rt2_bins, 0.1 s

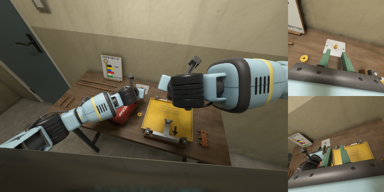R 461 -78 1101, 76 0 -65, -16 -97 -19, 26. L 616 75 913, 81 -14 -58, -17 -99 -1, 36. Base. Camera 117 5 1421, 66 5 -75, 7 -100 0

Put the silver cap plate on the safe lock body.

0 128 128 128 128 128 128 195 129 127 128 128 128 128 172 128 128 128
